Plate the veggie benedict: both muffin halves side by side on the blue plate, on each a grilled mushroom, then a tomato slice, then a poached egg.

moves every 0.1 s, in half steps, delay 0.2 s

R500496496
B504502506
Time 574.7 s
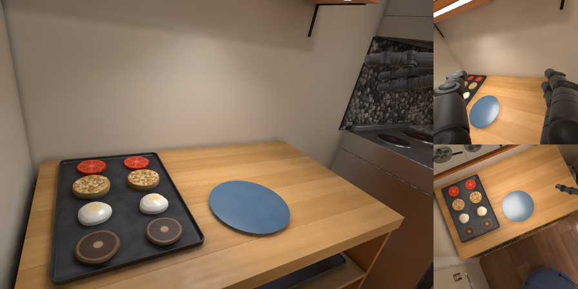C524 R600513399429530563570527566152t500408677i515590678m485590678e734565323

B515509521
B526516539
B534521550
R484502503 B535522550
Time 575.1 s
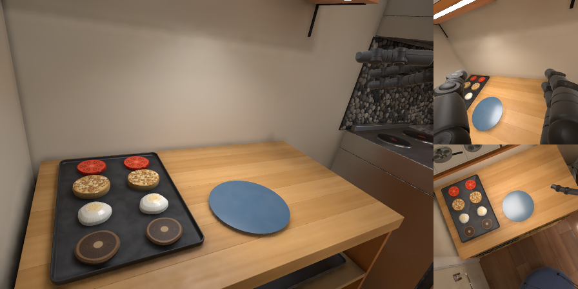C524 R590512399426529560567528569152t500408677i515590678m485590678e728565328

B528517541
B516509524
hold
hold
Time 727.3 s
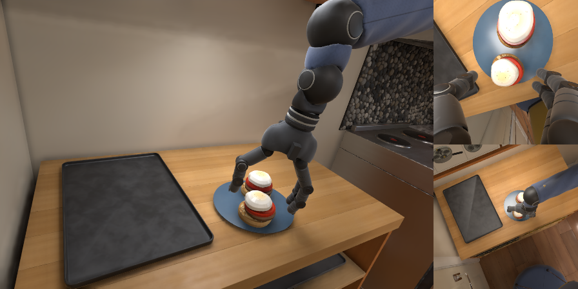C524 R540582366483598507598517495122t500428677i515574678m485572678e644462408

R556456437517500515500t500499500e534496496
R534472456511500511500
hold
hold
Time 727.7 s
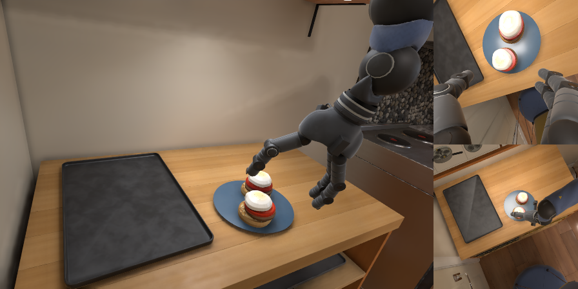C524 R549569357470593520595531499131t500422676i515576678m485576678e652458407

hold
hold
hold
hold
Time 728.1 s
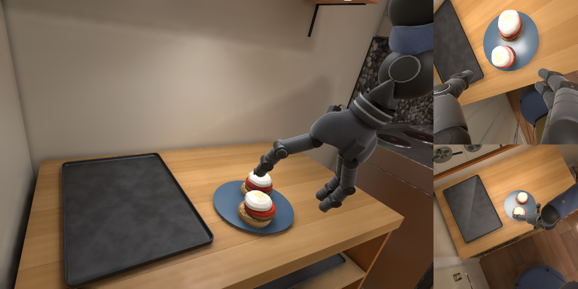C524 R550569355468592522595533500131t500423677i515576678m485576678e652458407

hold
hold
hold
hold
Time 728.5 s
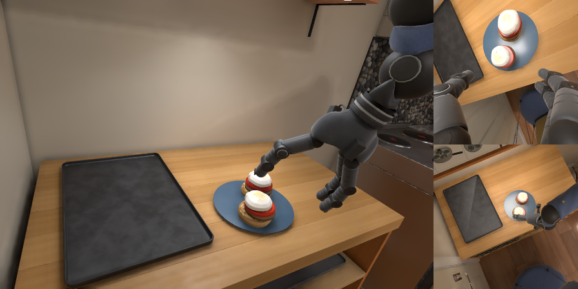C524 R550569355468592522595533500131t500423677i515576678m485576678e652458407

hold
hold
hold
hold
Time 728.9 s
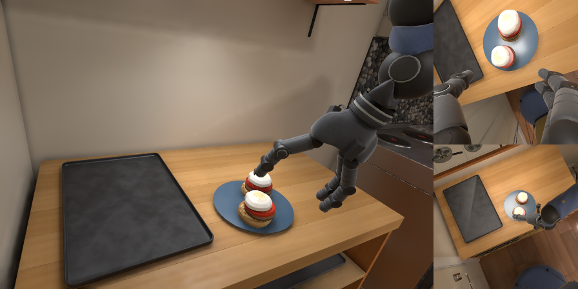C524 R550569355468592522595533500131t500423677i515576678m485576678e652458407

hold
hold
hold
hold
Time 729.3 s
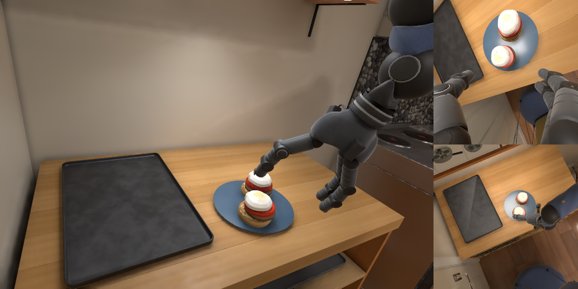C524 R550569355468592522595533500131t500423677i515576678m485576678e652458407

done
